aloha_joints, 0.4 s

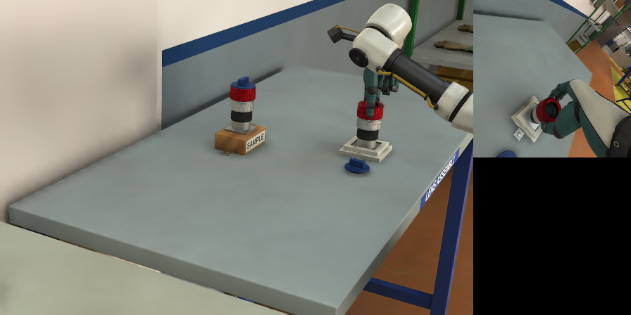R joints 35 13 80 -23 -97 60, 539 -420 105, 0 0 -100, 30 -95 0, 47, tips 15 16 124, 24 78 125, 6 78 125, -10 41 56, -22 42 51. Torso joints 386. Base. Camera 53 1069 575, 44 -82 -36, -87 -49 4
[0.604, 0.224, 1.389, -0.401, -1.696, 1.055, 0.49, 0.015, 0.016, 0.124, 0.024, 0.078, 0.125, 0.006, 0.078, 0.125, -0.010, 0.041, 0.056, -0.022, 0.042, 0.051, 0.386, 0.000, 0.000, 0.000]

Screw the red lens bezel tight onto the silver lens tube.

[0.719, 0.175, 1.177, -0.535, -1.808, 1.368, 0.33, 0.019, 0.053, 0.113, 0.021, 0.058, 0.121, 0.006, 0.060, 0.120, -0.010, 0.042, 0.056, -0.021, 0.041, 0.052, 0.386, 0.000, 0.000, 0.000]
